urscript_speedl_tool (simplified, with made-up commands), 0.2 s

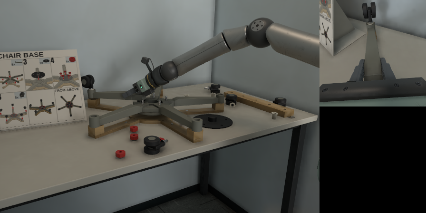R -133 345 1272, -79 51 34, 39 0 92, 36. Camera 427, 0 30 95, 100 -1 0

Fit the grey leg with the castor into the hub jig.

speedl(in_tool([0.003, -0.001, 0.016, 0.00, 0.03, 0.01]), a=5)
rq_move(254)
